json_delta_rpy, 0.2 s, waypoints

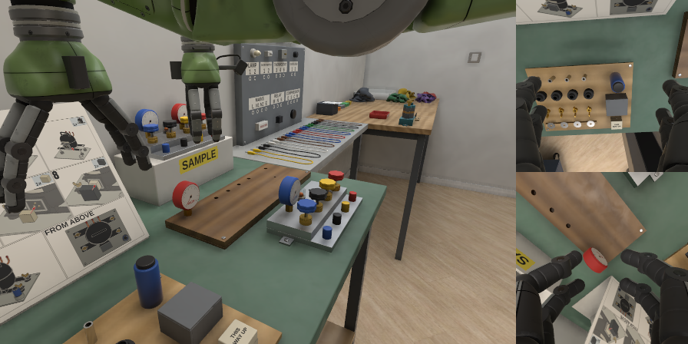R 589 59 187, -1 0 -100, -80 60 0, 41, tips 18 -29 147, 18 28 146, -18 28 146, -18 -29 146. L 529 324 193, 0 0 -100, 0 -100 0, 126, tips 18 74 147, 18 -74 147, -18 -74 147, -18 74 147. Base. Camera 156 473 323, 55 -76 -35, -81 -59 0

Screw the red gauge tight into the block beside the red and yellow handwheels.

{"right": {"position": {"x": 38.9, "y": 28.1, "z": 8.0}, "rotation": {"roll": 0.3, "pitch": -0.8, "yaw": 38.2}, "index": {"index_x": 0.0, "index_y": -0.1, "index_z": -0.4}, "middle": {"middle_x": 0.0, "middle_y": -0.1, "middle_z": -0.1}, "ring": {"ring_x": 0.0, "ring_y": 0.4, "ring_z": 0.1}}, "base": {"forward": -0.2, "left": 0.5, "turn_left": 0.0}}
